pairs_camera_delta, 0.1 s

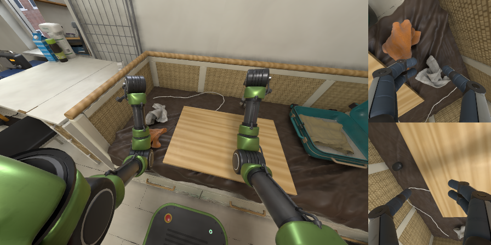R 360 -137 712, 14 43 89, -53 79 -30, 73, tips 0 -45 145, 12 45 147, -12 45 146. L -284 -85 725, -16 56 81, -61 -70 36, 51, tips 0 34 145, 12 -34 146, -12 -34 147. Base. Head 14 48. Camera 719, 0 -67 -74

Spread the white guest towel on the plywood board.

R: position x=+0 y=+0 z=+0 rotation rx=+0.0 ry=+0.0 rz=+0.0 grip=-1 thumb thumb_x=+0 thumb_y=+0 thumb_z=+0 index index_x=+0 index_y=+0 index_z=+0 middle middle_x=+0 middle_y=+0 middle_z=+0 | L: position x=+26 y=+2 z=+31 rotation rx=+0.9 ry=+0.6 rz=-3.9 grip=-9 thumb thumb_x=+0 thumb_y=-5 thumb_z=+0 index index_x=+0 index_y=+5 index_z=+0 middle middle_x=+0 middle_y=+5 middle_z=+0 | base forward=+0 left=+0 turn_left=+0.0 | head pan=-0.1 tilt=+0.0
